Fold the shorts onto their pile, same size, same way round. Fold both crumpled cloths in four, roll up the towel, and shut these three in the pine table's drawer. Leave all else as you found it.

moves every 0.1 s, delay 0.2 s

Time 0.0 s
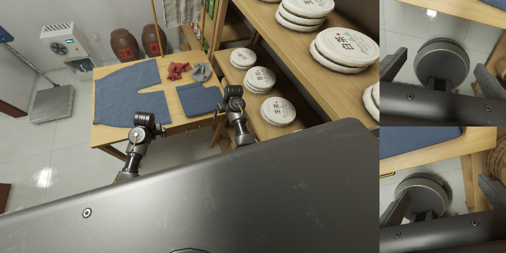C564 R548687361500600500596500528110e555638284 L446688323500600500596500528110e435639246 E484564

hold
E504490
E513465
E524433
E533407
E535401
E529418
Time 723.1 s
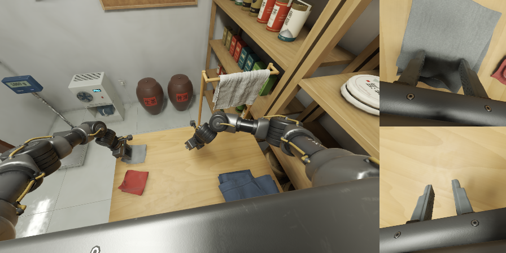C555 R494680345465591520574514565030e580606320 L402702341520598504517500401056e379599289 E491554

L502469501502500498500
L505470501504500497500
L510472501505499496497
L516473501506499496500
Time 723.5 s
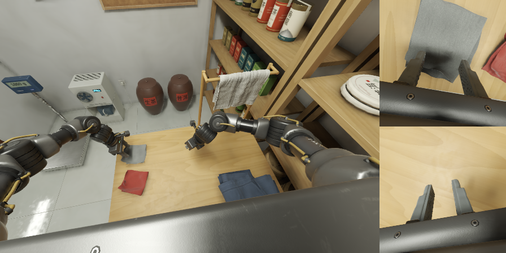C555 R494680345465591520574514565030e580606320 L403691341522597505517502401056e372594287 E491554

L520474501506499496500
L526475501506500496500e490493494
L530476500506500496500
L535478500506500496500
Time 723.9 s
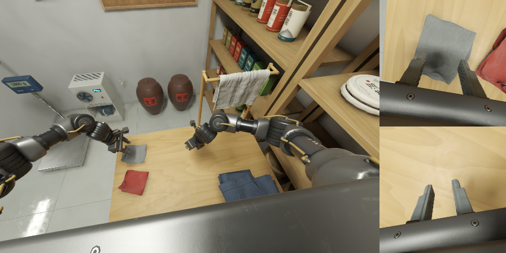C555 R494680345465591520574514565030e580606320 L409681342526596513518509402053e366592282 E491554

L539479500506499495500
L544481500505499495500
L548483500506500495497
L552486500506500496500
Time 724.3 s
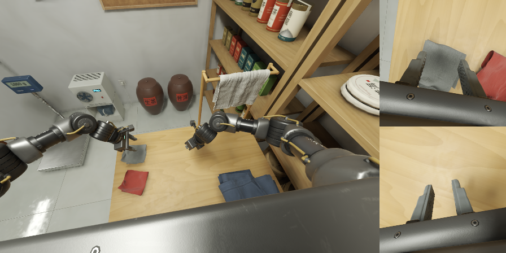C555 R494680345465591520574514565030e580606320 L424671342532592522520516403053e365591281 E491554

L554489499506500496500
L551491500505499497500
L545495499504500497500
L534497499503500498500
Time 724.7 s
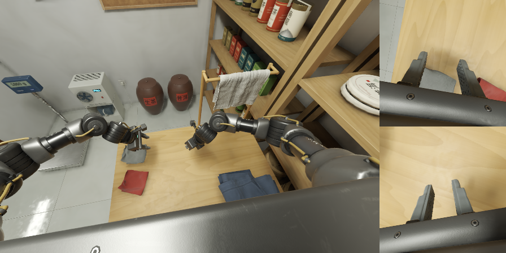C555 R494680345465591520574514565030e580606320 L442667342536589528521522405050e369594283 E491554

L524499499502500498500
L512499500
L505500500
hold
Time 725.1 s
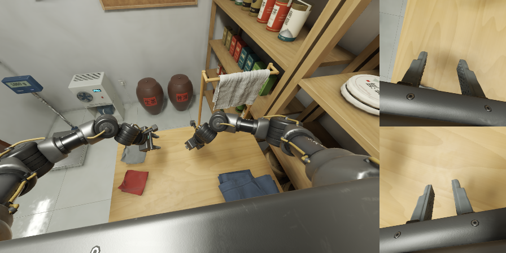C555 R494680345465591520574514565030e580606320 L454666342538587531522524406050e375598287 E491554

L500500500
hold
B500500495
B500500481
L501500500 B500500462
R502500500 B500500446
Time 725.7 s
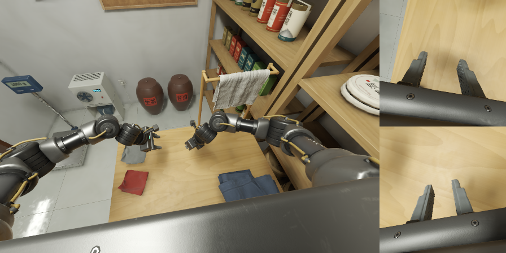C555 R494680345465591520574514565030e580606320 L454666342538587531522524406050e376599287 E491554

B500500439
R503500500 B500500441
L501499500 B500500453
B500500471
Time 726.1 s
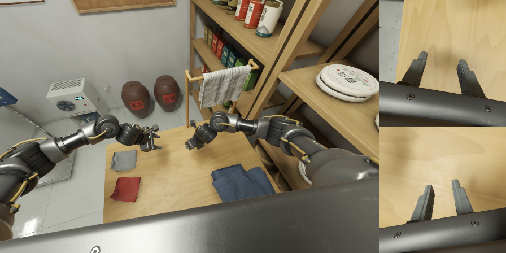C555 R495680345465591520574514565030e580606320 L455666342538587531522524406050e376599287 E491554

R497499499500500500500 L497500499
R496499500
R497500500
hold
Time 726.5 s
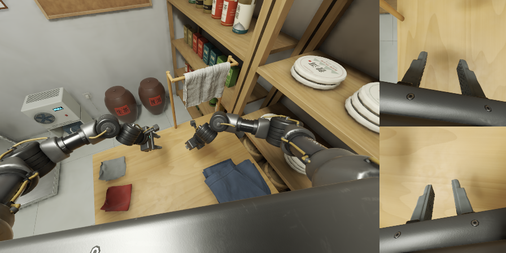C555 R494680345464591520574514565030e580606320 L454666342538587531522525406050e375599287 E491554

hold
hold
hold
hold
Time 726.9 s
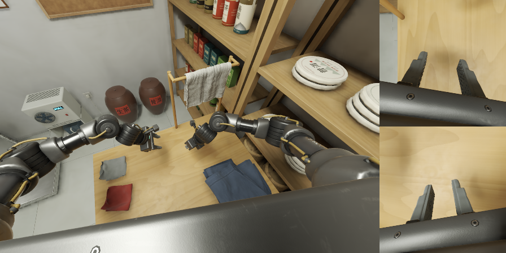C555 R494680345465591520574514565030e580606320 L455666342538587531522524406050e376599287 E491554

R500499501502500499500 L501499501501501499500
R501497502504500499500 L503497502503503498500
R503494504507500498500 L505495503506505497500
R504492506509500497503 L506494503508508496500
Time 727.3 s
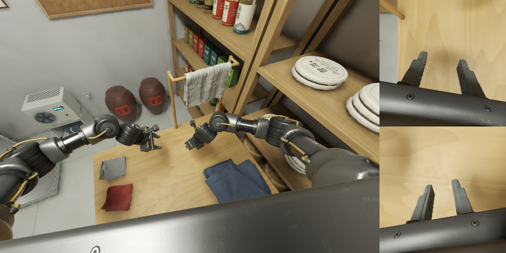C555 R494680345465591521574514565030e580606320 L455666342539587532522525406050e376599287 E491554

R505490508512499496500 L508492504511510495500
R505488509514499495500 L510490506512512494500
R507487510516499495500 L511489506513513493500
R507487511516499495500 L511489506513513493500
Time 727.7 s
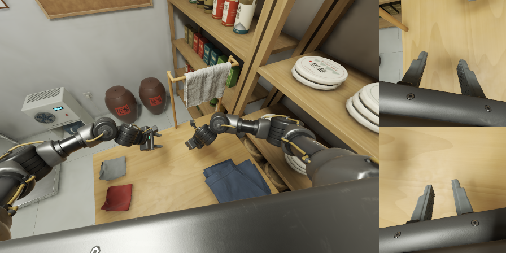C555 R495677347468590531574504567033e581606320 L457664343546581536514533407050e373600284 E491554

R508487511516499495500 L511489506514513493500
R508487511516499495503 L512489506514512493500
R508486511517500495500e505489506 L511489506514512493500
R508486511517500495500 L511489506514512493500
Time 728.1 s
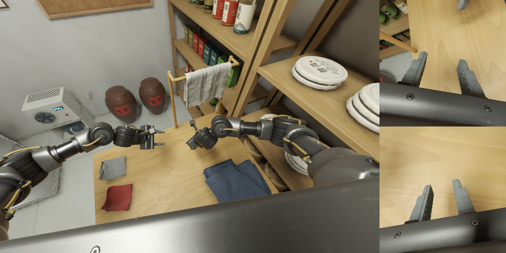C555 R498672351473583548573485567033e583605320 L461660346559570540502548412050e371601280 E491554

R508486511516500495500 L510489506515510494500
R509486511515499495500 L510490506516508496500
R509485511515499495500 L510489506518505497500
R510486511516499495503 L510488507519504497500
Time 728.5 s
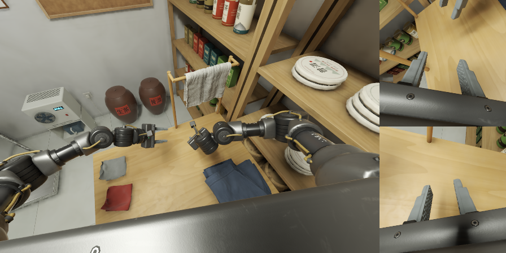C555 R501667355478573565571466561036e585600323 L465656348571557542494563423050e371603278 E491554

R512486511516500495500 L509489506519503497500
R513486512516500495504 L508489507520503497500
R514486512515500494500 L508490506520502497500
R514487512515499494500 L509489506520502497500
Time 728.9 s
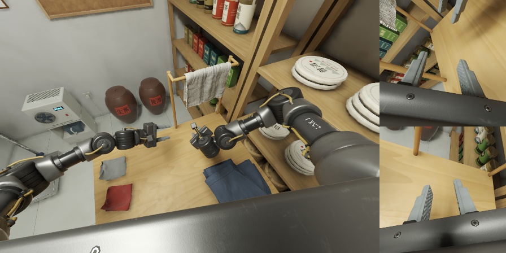C555 R505661360482559578568450554037e575583334 L469651351575544549492580441050e371607274 E491554

R514487511515500495500 L510488506519502498500
R514485511516500495500 L511488506519503498500
R513485510515500495500 L509488506519502499500
R514487510515500494503 L508490506519499500503e509508499
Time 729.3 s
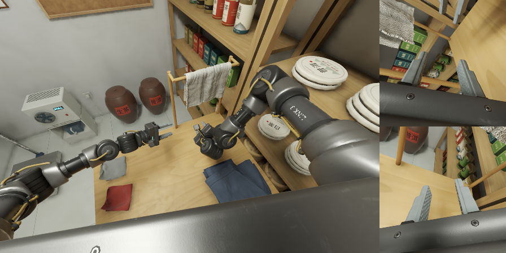C555 R510656364484543589564436543040e558569339 L472647353578528556494593463050e374612271 E491554

R514487510514500495500 L508490506518496501500e510510498
R513487510514500495505 L508490506518494503500
R513486510514500495500 L506490507518493504500
R513487509515500495500 L507489507518493504500
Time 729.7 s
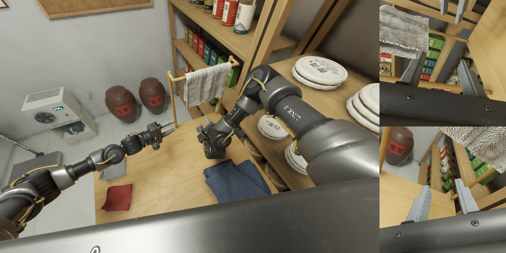C555 R515650368486526596559425529040e554570339 L476643356578513561494599487053e378615271 E491554

R513487509515499495500 L506490507518493503500
R513486510514499495503 L507490506518492503500
R513486510514500495500 L507490505518492504500
R513486509514500496500 L507489505518492504500
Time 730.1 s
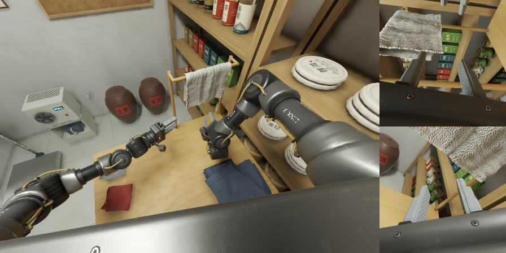C555 R520645372486508599554417514045e555574338 L478639358572501569489599510053e383620270 E491554

R510490508511500497500 L506490505518493504500
R506494505506500498500 L506491505516493503500
L504494504511495502500
L502497501
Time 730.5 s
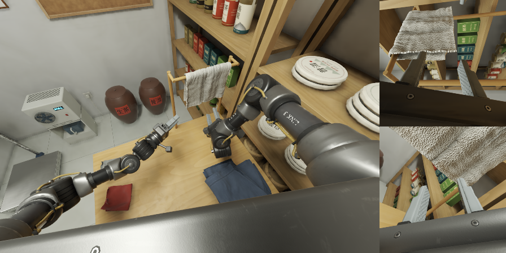C555 R524640376485492599549413500047e557577337 L480635360565488575481593531053e390625269 E491554

hold
hold
hold
R501499502501500500503 L502497502505496503500
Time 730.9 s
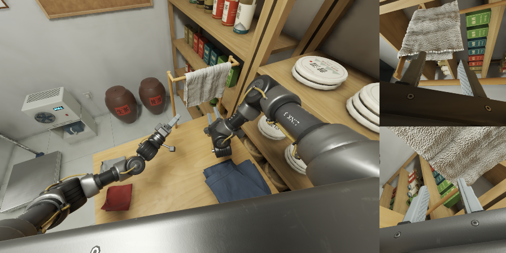C555 R525640376486490598548412498047e557577337 L481634361562482576478589539053e393627269 E491554

L504494504509492505500
L504495503508493504500
L502497502
hold
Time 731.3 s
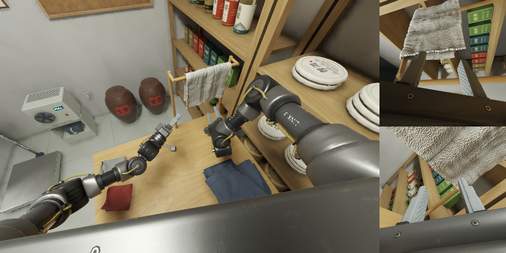C555 R525639377486489598548412497050e557578337 L482633362559479578474586543053e396628269 E491554

R499500500 L499500500500500500500
hold
hold
hold
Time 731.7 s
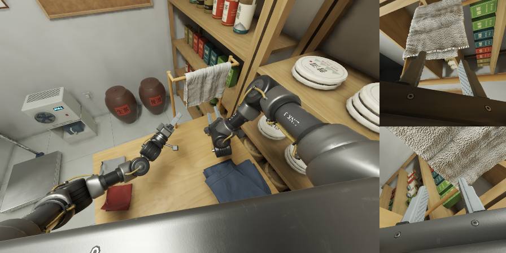C555 R525639377486489598548412497050e557578337 L482632362557477579471584545053e397628269 E491554

hold
R500501499
R500505497497502500500
R499512495494503501500
